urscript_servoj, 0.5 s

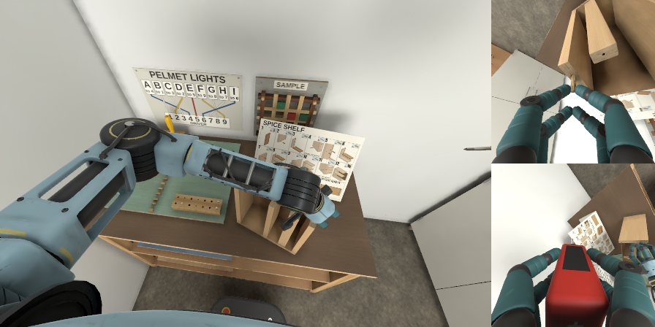R joints 142 105 -91 131 -85 101 67, 366 -400 628, 63 1 -78, -60 65 -48, 33, tips 20 -23 130, 19 26 130, -19 23 130, -19 -25 131. L joints 77 7 -99 105 50 -60 -34, 383 -162 322, 29 -46 -84, 79 61 -6, 4, tips 18 10 131, 19 -10 131, -19 -7 131, -19 6 131. Torso joints 924. Base. Head 8 52. Camera 128 8 817, 61 9 -79, 14 -99 0
servoj([2.4761, 1.8252, -1.5873, 2.2866, -1.4772, 1.7566, 1.1718]) # right
rq_move(179) # right
set_thumb([0.020, -0.023, 0.130]) # right
set_index([0.019, 0.026, 0.130]) # right
set_middle([-0.019, 0.023, 0.130]) # right
set_ring([-0.019, -0.025, 0.131]) # right
servoj([1.3512, 0.1293, -1.7204, 1.8327, 0.8754, -1.0469, -0.5918]) # left
rq_move(246) # left
set_thumb([0.018, 0.010, 0.131]) # left
set_index([0.019, -0.010, 0.131]) # left
set_middle([-0.019, -0.007, 0.131]) # left
set_ring([-0.019, 0.006, 0.131]) # left
set_torso([0.924])
set_base([0.000, 0.000, 0.0000])
set_head([0.1388, 0.9062])

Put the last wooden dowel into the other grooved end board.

servoj([2.4773, 1.8241, -1.5854, 2.2860, -1.4755, 1.7589, 1.1726]) # right
rq_move(212) # right
set_thumb([0.018, 0.013, 0.111]) # right
set_index([0.020, -0.028, 0.084]) # right
set_middle([-0.018, -0.028, 0.090]) # right
set_ring([-0.018, 0.030, 0.086]) # right
servoj([1.3460, 0.1294, -1.7254, 1.8304, 0.8680, -1.0423, -0.5911]) # left
rq_move(255) # left
set_thumb([0.018, 0.006, 0.130]) # left
set_index([0.019, -0.005, 0.129]) # left
set_middle([-0.019, -0.004, 0.129]) # left
set_ring([-0.019, 0.002, 0.129]) # left
set_base([0.000, 0.000, 0.0002])
